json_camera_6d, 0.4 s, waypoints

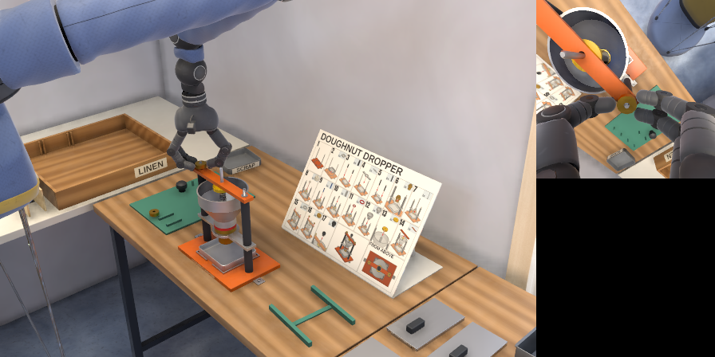R -173 -31 1732, 5 88 47, -99 -2 14, 28, tips 0 -26 159, 15 25 160, -15 25 160. Base. Camera 1036, -3 -88 -48
{"arm": {"position": [-0.173, -0.031, 1.732], "rotation": [-0.131, 0.471, -0.872, -0.990, -0.016, 0.139], "gripper": 0.028, "thumb": [0.000, -0.026, 0.159], "index": [0.015, 0.025, 0.160], "middle": [-0.015, 0.025, 0.160]}, "base": [0.000, 0.000, 0.000]}

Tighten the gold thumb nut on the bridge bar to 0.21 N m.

{"arm": {"position": [-0.173, -0.031, 1.732], "rotation": [-0.118, 0.471, -0.874, -0.992, -0.012, 0.128], "gripper": 0.019, "thumb": [0.000, -0.021, 0.159], "index": [0.015, 0.020, 0.160], "middle": [-0.015, 0.020, 0.160]}, "base": [0.000, 0.000, 0.000]}
